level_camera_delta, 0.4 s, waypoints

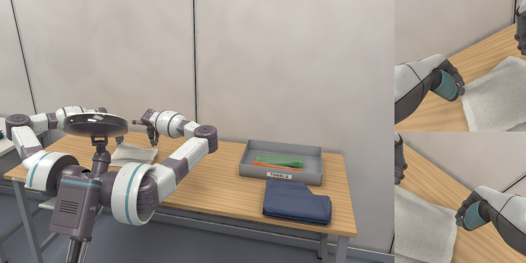R -296 917 1964, -4 100 4, 17 -4 98, 0, tips 21 50 153, 30 65 155, 6 63 154. L -517 916 2001, 7 100 4, -16 5 -98, 1, tips 23 -49 152, 30 -70 154, 5 -70 154. Base. Camera 1799, -1 40 92, 100 2 0

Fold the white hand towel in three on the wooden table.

R495506512500494502502t500498500i500503500m500504500 L500502501501498499499t500492498i500508497m500504499 B500500500
